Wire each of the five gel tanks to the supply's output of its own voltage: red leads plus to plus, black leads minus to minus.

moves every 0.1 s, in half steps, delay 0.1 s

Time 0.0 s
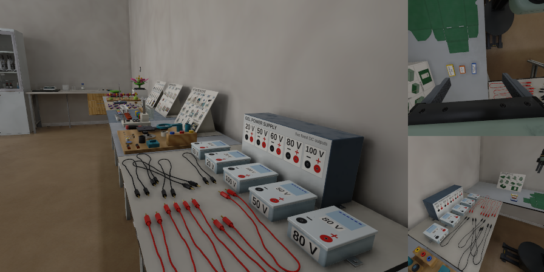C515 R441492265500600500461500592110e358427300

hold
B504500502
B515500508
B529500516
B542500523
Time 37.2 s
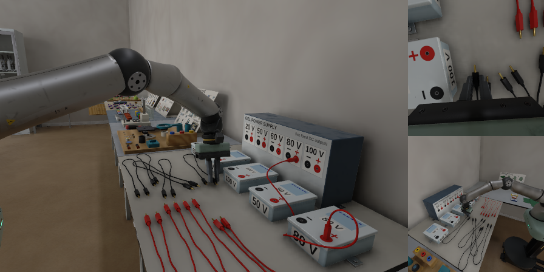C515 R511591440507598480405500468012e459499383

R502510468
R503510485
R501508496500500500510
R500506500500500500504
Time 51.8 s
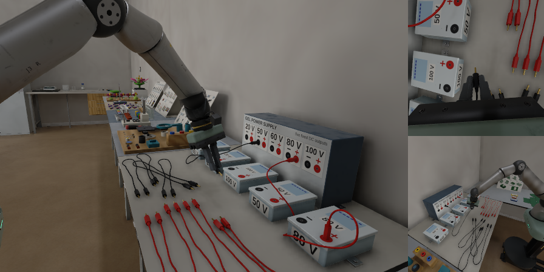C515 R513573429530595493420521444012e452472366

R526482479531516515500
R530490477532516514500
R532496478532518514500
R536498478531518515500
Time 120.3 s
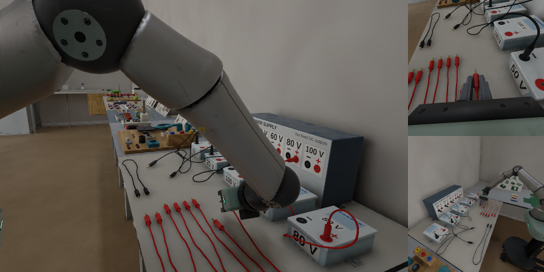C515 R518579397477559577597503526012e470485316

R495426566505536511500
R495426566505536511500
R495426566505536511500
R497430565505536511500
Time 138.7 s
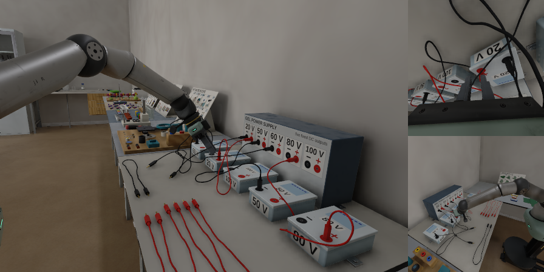C515 R511573468554584495515497599018e427490405

R493494450517520525500
R493498445518520524500
R492498447519520525500
R494496448518520527500
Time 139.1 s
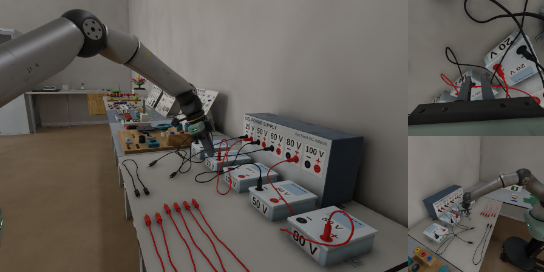C515 R509572456537593500532487594018e432480395

R495496446518522527500
R494498448519522525500e534468441
R494500448518520524500e535472439
R493504450518520524500e530476443
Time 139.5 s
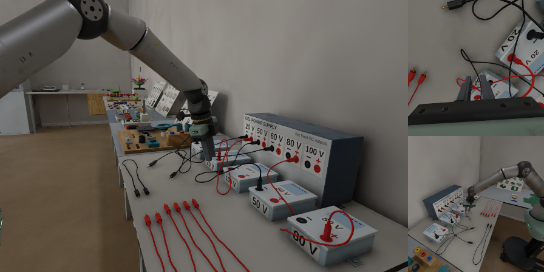C515 R508572444520598509549482585018e440472382

R490508450519520525500
R488514449518520527500
R488518449518520527500
R489518452519520525500
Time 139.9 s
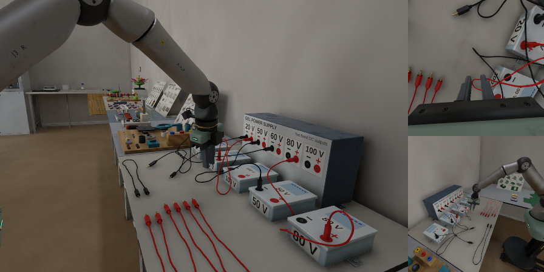C515 R505574433504598522566481573018e446468370

R489518452519520525500
R487518451519520525500
R487518451518520524500
R487518451518520524500
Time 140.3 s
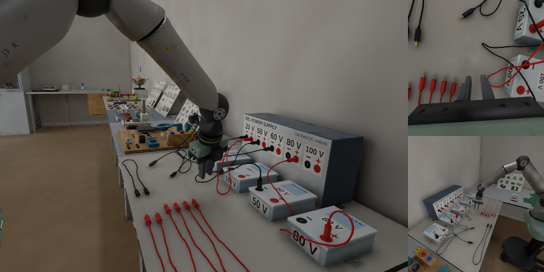C515 R502578422491593536579485559018e453468356

R489520452519520525500
R489520452519520525500
R489518452519520525500
R488516456516518523500
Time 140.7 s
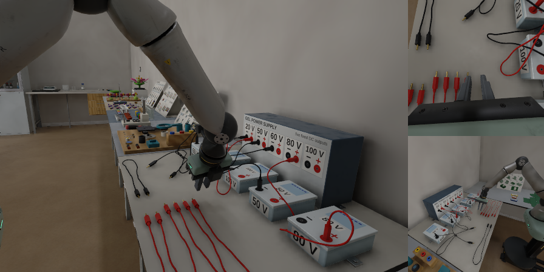C515 R500583412481584552590493544018e460470342

R491514463514514519500
R494508477510510514500
R497506483506506509500
hold
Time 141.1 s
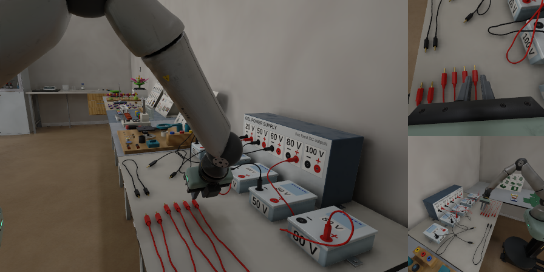C515 R498585405477577560593500536018e463473333

hold
R500500500500500500500
R500500500
hold
R498504506500502500500
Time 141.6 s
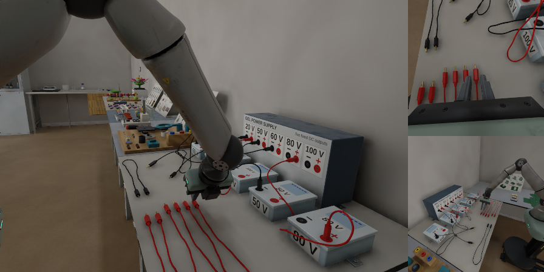C515 R498585405477577560593500536018e463473333

R496510509
R493518517500502500500
R493524522500502500500
R493526517500502500500
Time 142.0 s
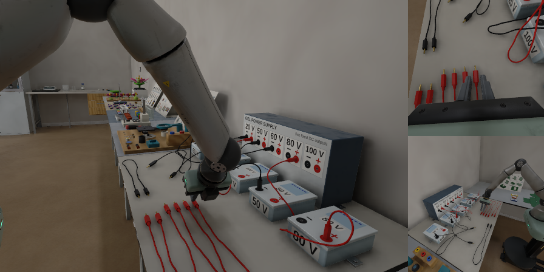C515 R497588408478577560594500534018e465475335

R497522508
R499516502
R499510502
R500506500
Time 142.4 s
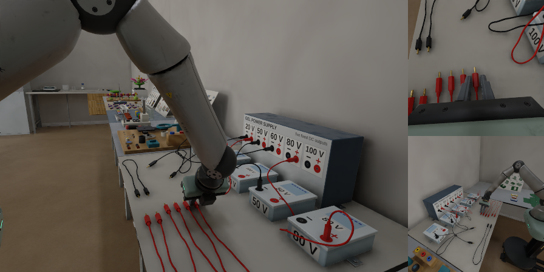C515 R496592410478577561594500534018e466478335

hold
hold
R500498500500500500481
hold
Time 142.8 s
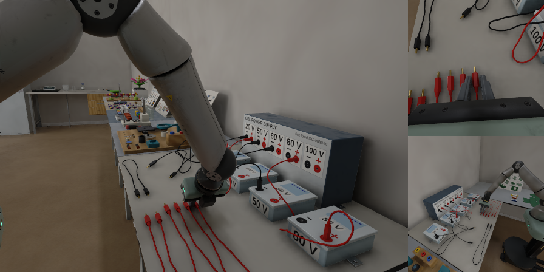C515 R496593410478577561594500534018e466478335

R500500500
hold
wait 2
R500492500
R502484501500502500500
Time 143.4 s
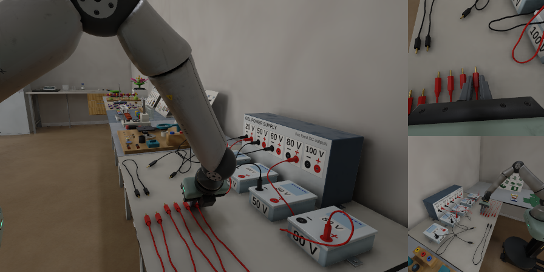C515 R496592410478577561594500534012e466478335

R507470504501506503500
R511456509502512504500
R517442514503520507500
R524434518505526511500
